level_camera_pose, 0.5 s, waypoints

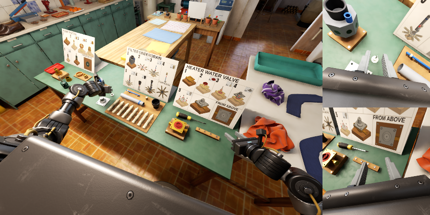R 360 573 273, -10 57 81, 99 0 13, 46. L -392 633 662, 3 71 70, 100 0 -5, 30. Base. Camera 703, 0 79 62, 100 0 0
R590643318490557581599500513046 L402658415503571570600500495030 B500500500

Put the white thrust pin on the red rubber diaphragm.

L403669418504571571600500494030
